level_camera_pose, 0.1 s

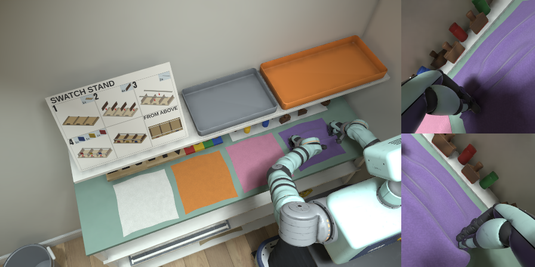R 581 1435 869, 0 100 0, -34 0 94, 0, tips 11 38 105, 19 42 106, 3 44 106. L 393 1438 800, 0 100 0, 34 0 -94, 0, tips 9 -47 102, 17 -33 102, 4 -55 104. Base. Camera 1449, -3 85 53, 100 4 0
R645859467500600500466500594000t500500500i500500500m500500500 L598860450500600500534500406000t500500500i500500500m500500500 B500500500

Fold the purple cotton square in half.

Rt508539475i496475485m501486491 Lt510468477i497519486m501511496
